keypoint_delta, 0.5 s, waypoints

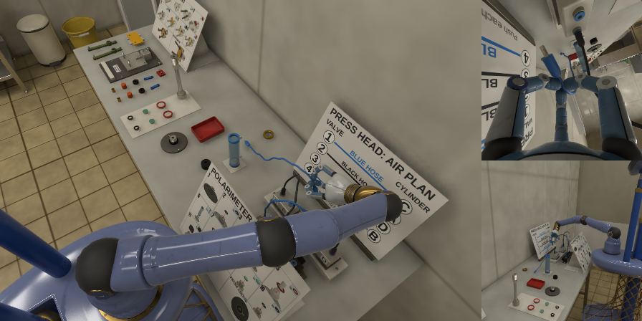R 221 807 513, -52 56 65, -75 -66 -3, 6, tips 0 -10 132, 10 6 132, -11 5 132. Base. Camera 982, 0 81 59, 100 0 0

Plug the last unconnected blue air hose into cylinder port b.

R475528485458480482469487475t500504497i494497496m505498497
